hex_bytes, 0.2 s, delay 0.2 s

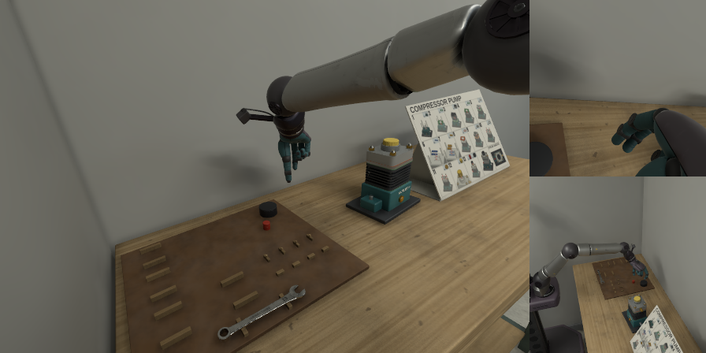R 46 268 646, 1 100 -1, 20 1 98, 68, tips 14 5 124, 24 88 125, 6 88 125, -10 40 66, -21 39 59. Base. Camera 417, -3 40 92, 100 9 0

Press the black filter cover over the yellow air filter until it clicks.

94678D88B7F57FB8024BC800800800800800800800800800800800800800800800800800800
